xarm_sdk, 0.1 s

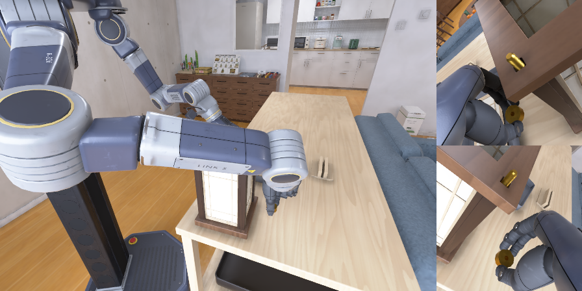R 523 -324 132, 0 0 -100, 45 89 0, 19, tips 15 30 124, 24 64 126, 6 63 125, -10 42 56, -22 41 51. L 456 -76 133, 0 0 -100, -89 46 0, 19, tips 15 -28 124, 24 -62 125, 6 -62 125, -10 -42 56, -22 -41 51. Base. Camera 362 -698 512, 8 88 -47, 99 -11 -3
right.set_servo_cartesian([522.8, -324.3, 132.2, -179.9, 0.2, 153.2])
right.set_gripper_position(169)
right.move_thumb(15.3, 29.6, 124.2)
right.move_index(23.8, 64.0, 125.6)
right.move_middle(6.0, 63.3, 125.0)
right.move_ring(-9.8, 41.7, 56.5)
right.move_little(-21.8, 41.3, 50.8)
left.set_servo_cartesian([455.9, -75.5, 132.6, -179.9, -0.1, -117.2])
left.set_gripper_position(166)
left.move_thumb(15.4, -28.2, 124.3)
left.move_index(24.0, -61.9, 125.4)
left.move_middle(6.4, -62.0, 125.3)
left.move_ring(-10.3, -41.7, 56.2)
left.move_little(-21.8, -41.5, 51.1)
base.move(0.0, 0.0, 0.0)

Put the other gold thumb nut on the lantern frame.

right.set_servo_cartesian([518.7, -321.8, 190.2, -180.0, 0.2, 160.7])
right.set_gripper_position(41)
right.move_thumb(16.2, 41.0, 120.6)
right.move_index(22.9, 58.2, 123.5)
right.move_middle(5.5, 58.2, 123.2)
right.move_ring(-10.6, 42.4, 55.8)
right.move_little(-21.4, 41.3, 50.7)
left.set_servo_cartesian([455.2, -77.7, 191.9, -180.0, 0.0, -109.7])
left.set_gripper_position(38)
left.move_thumb(16.4, -40.6, 121.6)
left.move_index(22.8, -55.8, 123.4)
left.move_middle(6.2, -55.7, 122.6)
left.move_ring(-10.2, -43.7, 55.5)
left.move_little(-21.4, -41.5, 50.9)
